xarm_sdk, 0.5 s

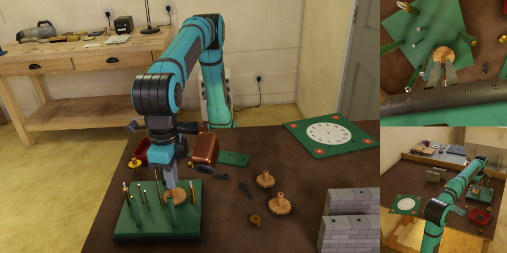R 825 -26 991, 0 0 -100, -100 5 0, 10. Base. Camera 1335 164 1453, -83 -21 -51, -19 98 -10
arm.set_servo_cartesian([824.8, -25.8, 990.5, -180.0, 0.1, -92.7])
arm.set_gripper_position(81)
base.move(0.0, 0.0, 0.0)

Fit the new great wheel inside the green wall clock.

arm.set_servo_cartesian([824.5, -25.6, 982.5, -180.0, 0.1, -92.7])
arm.set_gripper_position(182)
base.move(-0.1, 0.1, 0.0)
